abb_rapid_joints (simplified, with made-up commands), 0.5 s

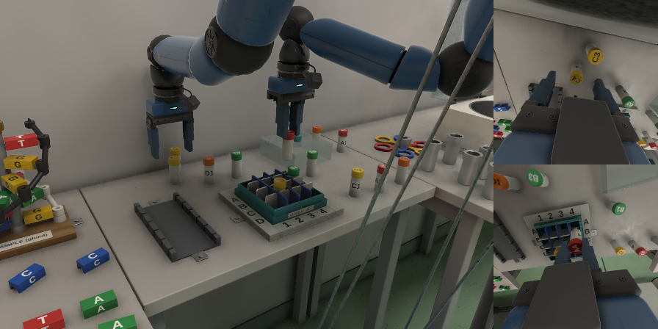R joints -30 7 100 0 -106 30, 420 -17 156, 0 -1 -100, 0 -100 1, 25. L joints -2 27 58 0 -85 2, 593 194 90, 0 0 -100, -1 -100 0, 75. Torso joints 819. Base. Camera -217 525 452, 75 -51 -42, -55 -84 3
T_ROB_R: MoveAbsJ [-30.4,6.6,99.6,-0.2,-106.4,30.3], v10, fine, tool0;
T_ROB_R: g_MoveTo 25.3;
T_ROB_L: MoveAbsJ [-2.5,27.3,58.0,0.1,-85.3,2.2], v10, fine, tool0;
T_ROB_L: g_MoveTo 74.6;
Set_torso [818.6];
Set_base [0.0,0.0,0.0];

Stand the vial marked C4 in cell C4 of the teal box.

T_ROB_R: MoveAbsJ [-30.7,6.8,98.5,0.0,-105.3,30.7], v20, fine, tool0;
T_ROB_R: g_MoveTo 1.4;
T_ROB_L: MoveAbsJ [-2.5,27.0,58.5,0.1,-85.4,2.2], v10, fine, tool0;
Set_base [-0.2,0.0,0.0];
